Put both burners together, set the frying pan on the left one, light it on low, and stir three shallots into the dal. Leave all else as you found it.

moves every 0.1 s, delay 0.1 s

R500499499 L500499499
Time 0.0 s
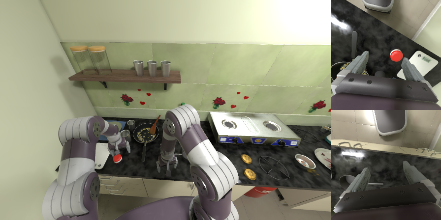C539 R503687327500600500403500476094e513562309 L423679349500600499403500476094e434569304 E486539

E491500
E467501
L501499499 E434502
E400503
E376503
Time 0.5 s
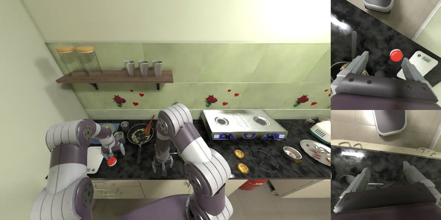C539 R487687327500600500408500462094e500562310 L405678336500600499408500461094e422569293 E477539

E365504
E370504
E389503
E422502
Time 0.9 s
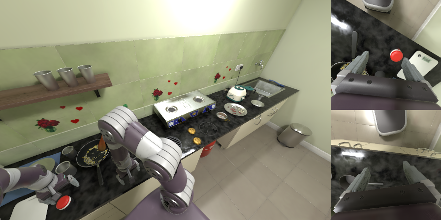C540 R436686306500600500441500419094e456562298 L361678271500600500441500419094e399569243 E446540

hold
hold
hold
hold
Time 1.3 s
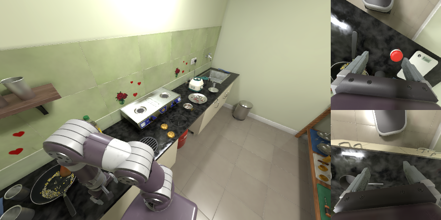C540 R422686291500600500459500409094e442562288 L355678242501600500459500409094e397569222 E434540

hold
hold
hold
B500498500
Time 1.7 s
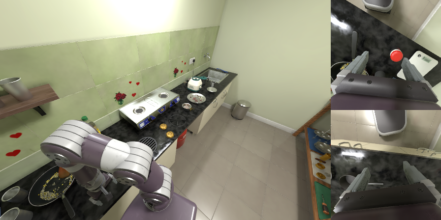C540 R421686291500600500459500409094e442562287 L355678241501600500459500409094e397569222 E434540

B498492498
B496483496
B494473494
B492463493
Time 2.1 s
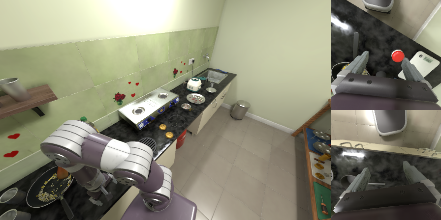C540 R422686292501600500459501409094e444562291 L355678242501600500459500409094e400569226 E434540

R503500503 B490455491
B489448489
B487442488
B486437487
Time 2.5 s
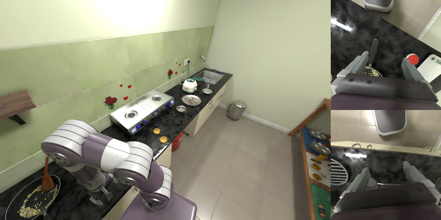C540 R422686291500600500459500409094e444562291 L355678242501600500459500409094e400569226 E434540

B485434486
B484431485
B484430485
B484430485
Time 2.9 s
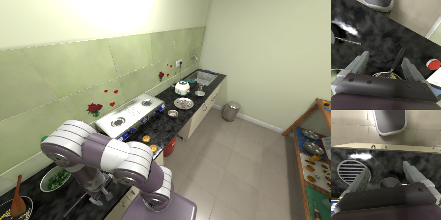C540 R422686291500600500459500409094e445562291 L355678241501600500459500409094e400569226 E434540

B485431486
B485434486
B486438487
B488444488
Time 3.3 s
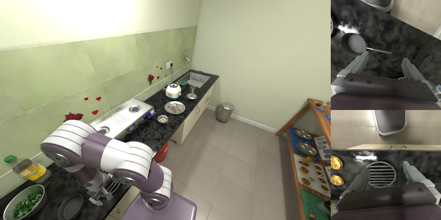C540 R421686291500600500459500409094e444562290 L355678241500600499459500409094e399569224 E434540

B489450490
B491458491
B493466493
B495475495
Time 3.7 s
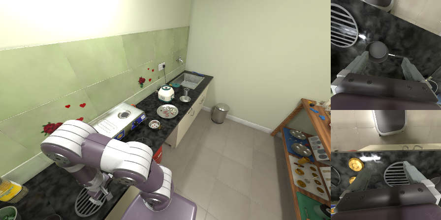C540 R421686290500600500459500409094e442562288 L354678241500600499459500409094e397569223 E434540

B496485497
B498493498
B500494498
B502487497
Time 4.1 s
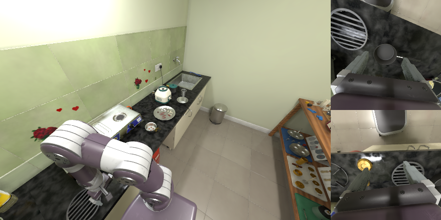C540 R421686290500600500459500409094e441562287 L354678241500600500459500409094e397569222 E434540

B502477495
B503467493
B504458491
B504450490
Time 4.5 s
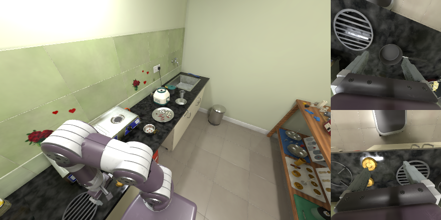C540 R422686292500600500459500409094e443562292 L355678242501600500459500409094e399569226 E434540

B504443488
B505437486
B505433485
B505430485
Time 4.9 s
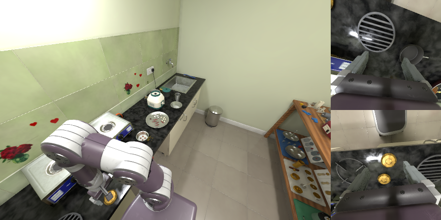C540 R422686291500600500459500409094e444562292 L355678242501600500459500409094e399569227 E434540

B505428485
B506428484
B505429484
B505431485
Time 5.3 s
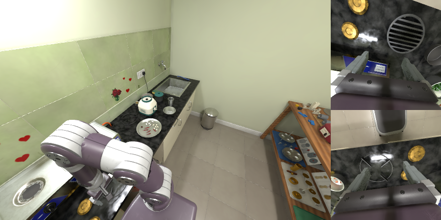C540 R421686291500600500459500409094e443562291 L355678241500600500459500409094e398569226 E434540

B505435486
B505440487
B504447488
B504454490
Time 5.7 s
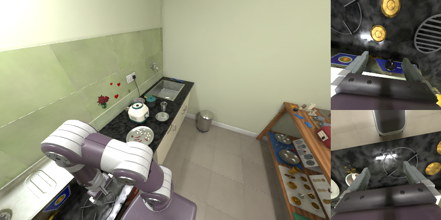C540 R421686290500600500459500409094e443562289 L355678241500600499459500409094e398569224 E434540

B503462492
B502471494
B501480496
B501490498
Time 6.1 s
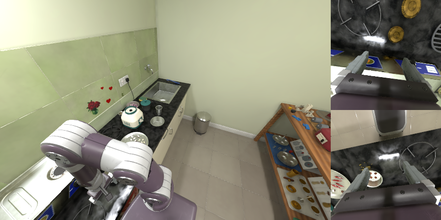C541 R421686290500600500459500409094e442562287 L355678241500600499459500409094e397569221 E434540

hold
hold
hold
hold
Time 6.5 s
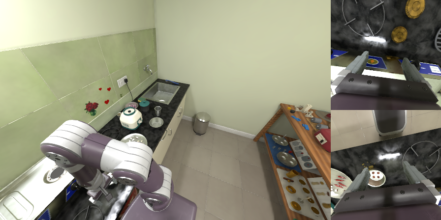C540 R421686291500600500459500409094e442562288 L355678242501600500459500409094e398569222 E434540

hold
E504500
E521502
E549504
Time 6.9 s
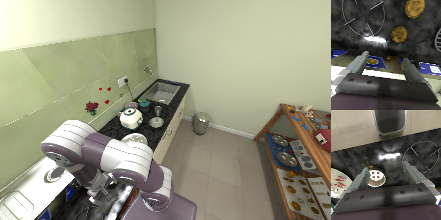C540 R422686291500600500458500409094e442562288 L355678242500600500459500409094e397569223 E434540

E583507
E614510
E637512
E648513
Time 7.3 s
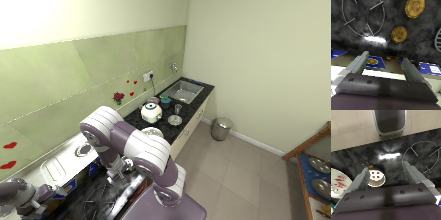C542 R449685314500600500430500429094e467561304 L369677291500600500430500428094e402568258 E454542

E647513
E633512
E608509
E574506
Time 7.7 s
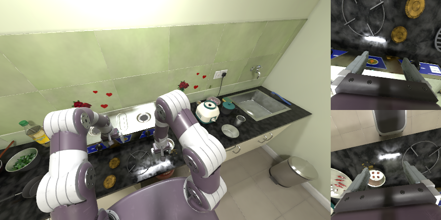C545 R507684328500600500402500481094e516560309 L429676354500600499402500480094e437567308 E489545

hold
hold
hold
hold
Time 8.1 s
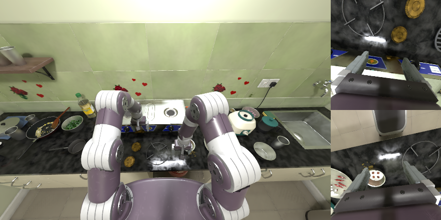C546 R527684325500600500400500500094e532559305 L454676365500600499400500500094e454566319 E500546

hold
hold
hold
R496489500501498500500 L497489496500499500500
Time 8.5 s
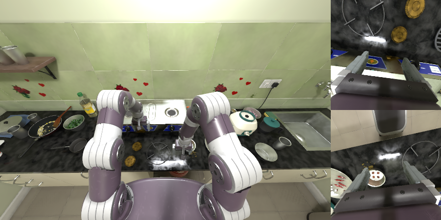C546 R527684325500600500400500500094e532559305 L455676365500600499400500500094e454566319 E500546

R489481502501495500500 L492480492500498500491
R473485506503489501500 L480483482501495500500
R459496511505484502500 L469493471501492500491
R450503514505482503500 L462499467501489500500
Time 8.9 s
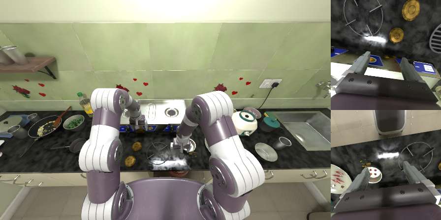C546 R519679327499600503401500489094e527557301 L449670361500600500400500495077e449560313 E500546

R448505515505482503500 L461501466501488500492
R448506515506483503500 L461502466501487501500
R448506515506484504500 L461502465501487501492
R448506514506485504500 L461501465501486501500
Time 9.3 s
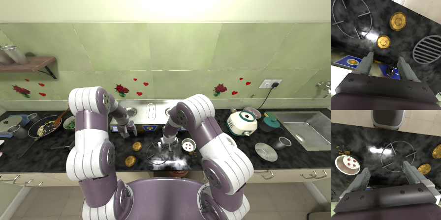C546 R498681334495599510406499465094e516562301 L433671347500600503403501477061e441555306 E500546

R449506513506486504500 L461502464500485501492
R448505514506486504500 L461502465500484501500
R448505514506487505500 L461502465501484502492
R448505514506488505500 L462502465501483502500
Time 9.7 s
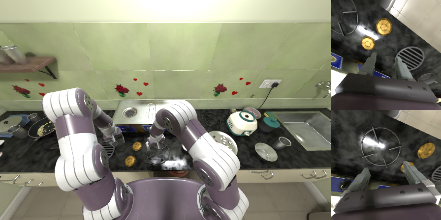C546 R477684340488598515415498447094e506569302 L417672332499600504410501457045e431553299 E500546

R449506514506489505500 L462502465500482501493
R450510514505489504500 L462501466500483501500
R452516513506489505500 L465501468500484502496
R457524511506491505500 L472501474500487502500
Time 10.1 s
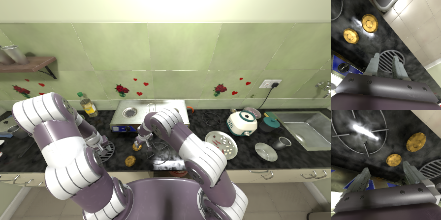C546 R456688346480596520425498434094e497580304 L401673319497600505423501436034e422553291 E500546

R464528510506492505500 L481501482500491502500
R475526507505494504500 L490500490500495501500
R485520504504496503500
R493510502
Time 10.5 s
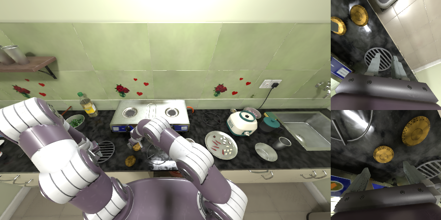C546 R443699350474593524432500426094e492592305 L394674312496600505431501428034e419553289 E500546

hold
R501500500
hold
hold
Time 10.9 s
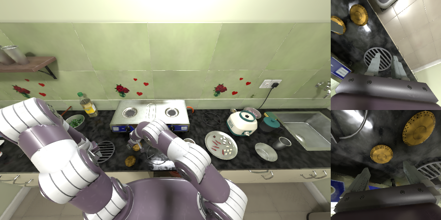C546 R441701351473593525433500426094e491594306 L394674312495600505431500428034e419553289 E500546

hold
R501498499
R502497499 L502498498
hold
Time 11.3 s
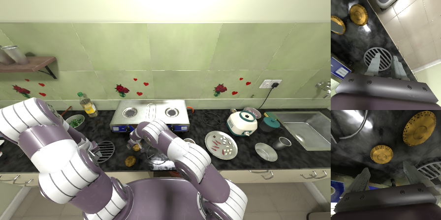C546 R441701351472593525433500426094e491593305 L394674312495600505431500428034e419553289 E500546

hold
hold
R500512503
R500523508500501500500
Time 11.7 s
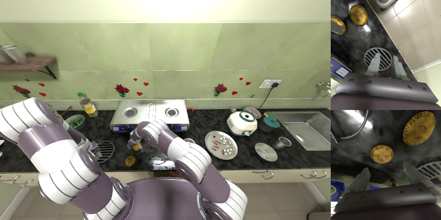C546 R442701351472593525433500426094e491595306 L394673312495600505431500428034e419553289 E500546

R500528508
R500525506
R501521502
R501516500
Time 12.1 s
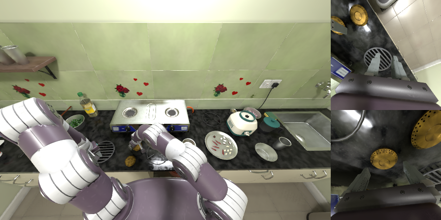C546 R441712354473593525432500426094e490606308 L394673312495600505431500428034e420553288 E500546

R501509499
hold
hold
R501499499500500501460
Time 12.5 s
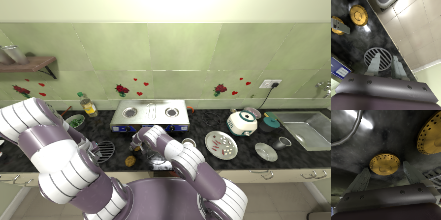C546 R441716354473593525432500426094e490608309 L394673312495600505431500428034e419553289 E500546

R501499499500500501460
R501499499500500500460
R501499499500500500490
R501499499500500500490
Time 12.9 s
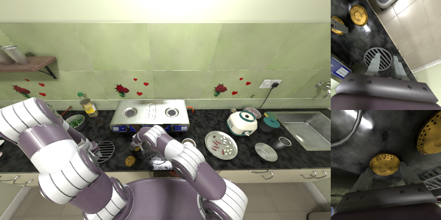C546 R441716354472593525432500426077e490608309 L394673312495600505431500428034e419553289 E500546

R501499499500500500490
hold
hold
hold
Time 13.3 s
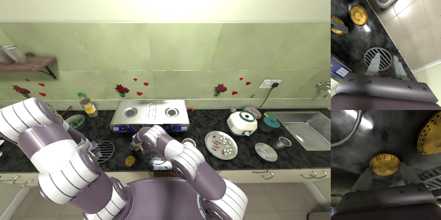C546 R441716354472593525432500426077e490608309 L394673312495600505431500428034e419553289 E500546

hold
R501486499
R502472500500501500500
R504458503
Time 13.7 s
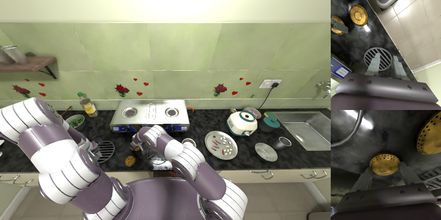C546 R441712354472593525432500426077e490603308 L394673312495600505431500428034e420553288 E500546

R507451505500502500500
R510446508500503500500
R514447511500503500500
R518449515500504500500
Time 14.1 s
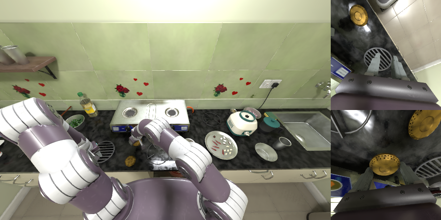C546 R444693357473593526430500429077e495587307 L394673312495600505431500428034e419553289 E500546

R522453519500506500500
R528460525500508500500
R533469531500509499500
R538481535500510499500
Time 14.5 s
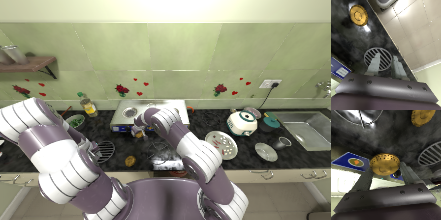C546 R454675366475593529424500435077e504576309 L394673312495600505431500428034e419553289 E500546

R541491538500511500500
R542497538500511500500
R541497538501511500500
R542498538501511500500
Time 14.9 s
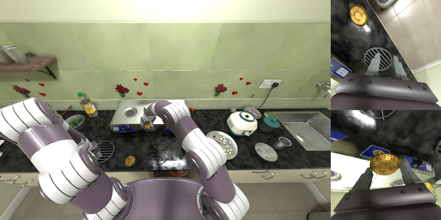C546 R470672381480593531415499447077e512577315 L394673312495600505431500428034e419553288 E500546

R542498538501510500500
R542498538500510500500
R542497538501510500500
R542497538501510500500
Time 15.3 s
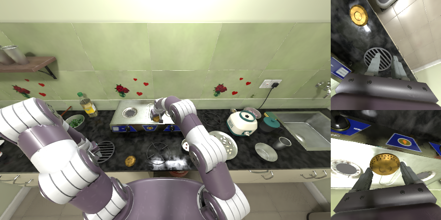C546 R487672397484593533408499460077e520583323 L394673312495600505431500428034e419553288 E500546

R541497538501510499500
R540498537501509499500
R538498534501508500500
R531498527501506500500
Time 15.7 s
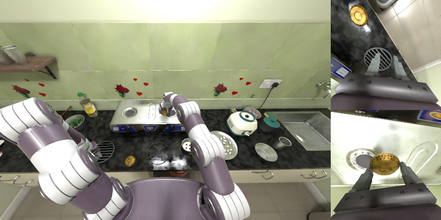C546 R503672412490593535404500473077e527593330 L394673312495600505431500428034e419553288 E500546

R523498519501505500500
R512498509
R505498502
R501498499
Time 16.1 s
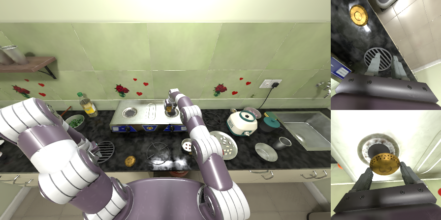C546 R511672419492593536402500478077e529599332 L394673312495600505431500428034e419553288 E500546

hold
hold
R503503499504500501500
R505507500508501502500
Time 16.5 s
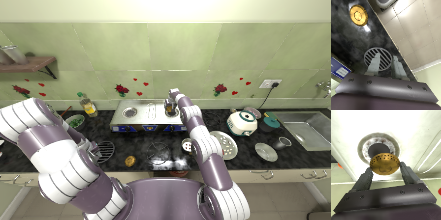C546 R511672420492593537402500478077e530598332 L394673312495600505431500428034e419553288 E500546

R507509499510501503500
R508510498511501502500
R507511498510501502500
R505512499508501502500
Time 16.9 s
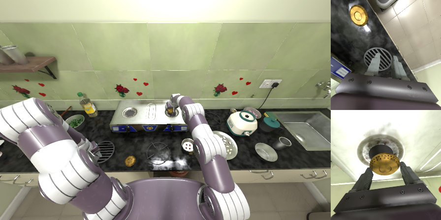C546 R514677420490586550402500479077e531593331 L394673312495600505431500428034e419553288 E500546

R504511499
R503509499502501500510
R501505499501500500509
R500501498
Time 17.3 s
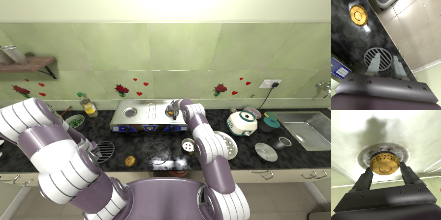C546 R515681420489583555402500481086e531595331 L394673312495600505431500428034e419553288 E500546

hold
hold
hold
hold
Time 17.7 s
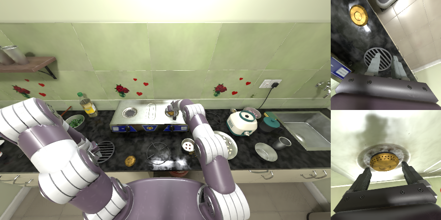C546 R515681420489583555402500480086e532595331 L394673312495600505431500428034e419553288 E500546

R501490496 L506489502501502502500
R504479492499501500497 L514480505503505504500
R515476482498502500500 L530485511508510507500
R527483470496504500500 L543497516511516509500
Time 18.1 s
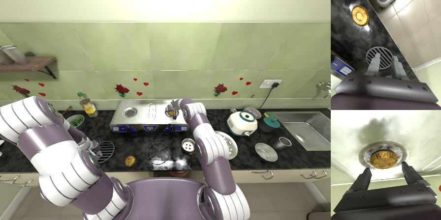C546 R516676418489583555402500481083e533587328 L398669314491599508427500431034e427549286 E500546

R535491463494505499500 L551504520514520510500
R538497460493505499495 L554506523515521509500
R539499459493506499500 L557506525516521508500
R539499458493507499497 L556506523517522506500
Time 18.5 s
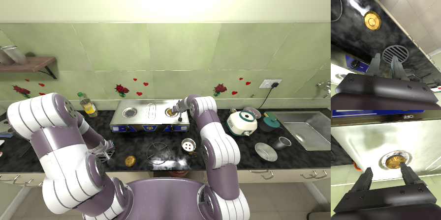C546 R529673403493587549401500487078e539575322 L417671323483594530411499454034e437550291 E500546

R538499458493507499500 L556505522517521505500
R538499458493507499497e510489493 L556505522516520504500e532521513
R539499458493508500500e518480488 L555505522514517504500
R540499457493509500497e518481487 L554506521513514504500
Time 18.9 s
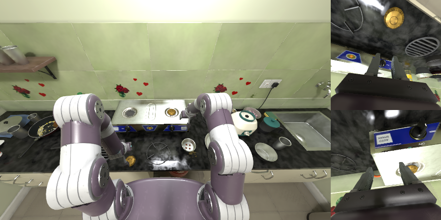C546 R544672386499591542400500498072e546565316 L440673333487583554402498480034e451557298 E500546

R539498458493509500500e518483486 L554505520512511504500
R539500458493510500497e518488485 L554507520511508503500
R539499458493511500500 L554506520511506502500
R539499458493511500497 L554506520511505501500
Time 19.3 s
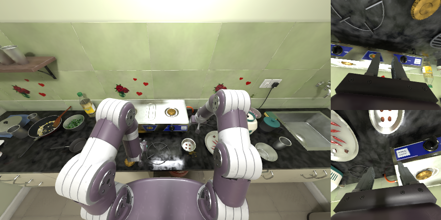C546 R560671369503594534401499511066e553559309 L463676342491573568400494493034e471566302 E500546

R538499458494512501500 L553505520512505501500
R538499457494512501497 L553505520513504500500
R538498457493513501500 L554505520513503499500
R538498457493514502497 L554506520513502498500
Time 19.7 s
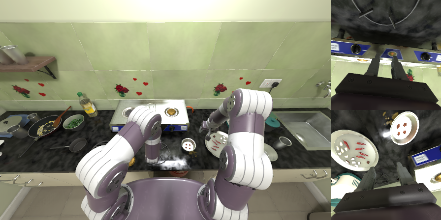C546 R575671352506596526404499527060e561555302 L485678351494560580400493497034e489576301 E500546

R538499458493515502500 L552505520513502497500
R537499457493516502497 L549504518513502496500
R536498458494517502500 L540504514510501496500
R536498457494517502497 L528503509507501497500
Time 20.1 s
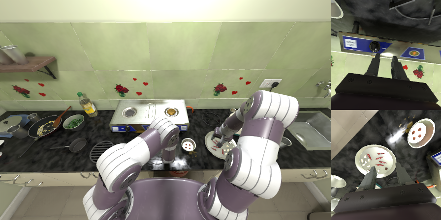C546 R590670335507599516412499548054e569552295 L506680360498545589400498498034e501587299 E500546

R535498458494517502500 L515501504504501498500
R532498461495516502500
R525498469496513502500 L500499500
R518498478497510502500
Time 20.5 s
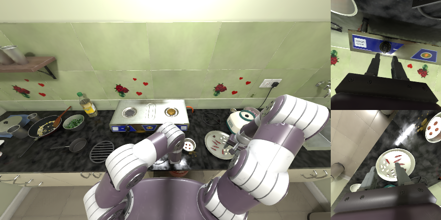C546 R604670319505600508425499566051e577552289 L511681362499540591400500499034e503590299 E500546

R510498488
R504499495498502500500
R500499498
hold
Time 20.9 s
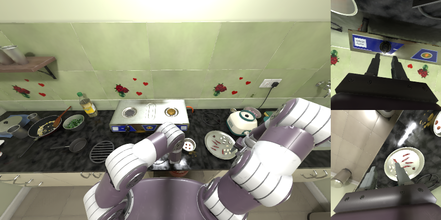C546 R608670315504600505430499571051e578552288 L511681362499540591400500499034e502590299 E500546

hold
hold
R498499498 L498499499
hold
